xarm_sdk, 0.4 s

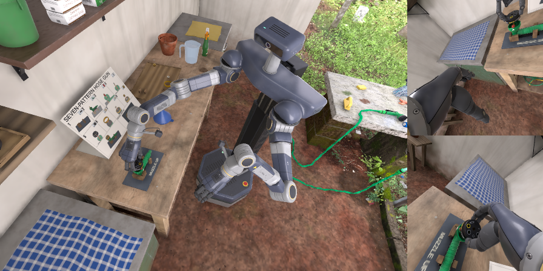R 719 13 142, 0 0 -100, 74 67 0, 45, tips 15 13 124, 24 73 125, 6 73 125, -10 43 56, -22 42 51. L 490 277 172, 0 0 -100, -100 0 0, 96, tips 15 12 123, 21 -106 124, 4 -106 125, -13 -107 122, -28 -104 102. Base. Camera 749 499 982, -38 -47 -80, -86 50 11
right.set_servo_cartesian([719.1, 12.7, 142.5, -179.8, 0.1, 131.9])
right.set_gripper_position(397)
right.move_thumb(15.3, 13.3, 124.4)
right.move_index(23.7, 72.9, 125.2)
right.move_middle(6.2, 73.4, 125.3)
right.move_ring(-10.4, 43.1, 55.6)
right.move_little(-21.9, 41.6, 50.9)
left.set_servo_cartesian([490.0, 276.8, 172.4, 179.9, -0.1, -90.0])
left.set_gripper_position(850)
left.move_thumb(15.1, 12.0, 123.1)
left.move_index(21.1, -105.7, 124.2)
left.move_middle(4.0, -106.2, 125.3)
left.move_ring(-12.5, -106.9, 121.5)
left.move_little(-28.1, -104.4, 102.2)
base.move(0.0, 0.0, 0.0)

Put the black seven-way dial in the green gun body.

right.set_servo_cartesian([718.4, 11.2, 136.5, -179.8, 0.1, 131.9])
right.set_gripper_position(266)
right.move_thumb(16.5, 29.4, 122.3)
right.move_index(22.8, 65.0, 124.3)
right.move_middle(6.1, 65.3, 123.2)
right.move_ring(-10.6, 43.5, 55.4)
right.move_little(-21.5, 41.5, 50.9)
left.set_servo_cartesian([489.9, 276.8, 172.4, 179.9, 0.0, -90.0])
base.move(-0.2, -0.1, 0.0)
